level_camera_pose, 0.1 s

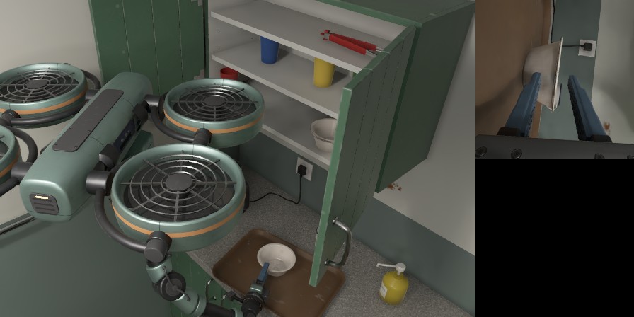R 128 1257 1091, 32 9 94, 2 -100 8, 38. Camera 1320, 1 57 82, 100 -2 0
R532814523532509594502400508038

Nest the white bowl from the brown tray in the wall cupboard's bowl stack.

R532814523532509594502400508000
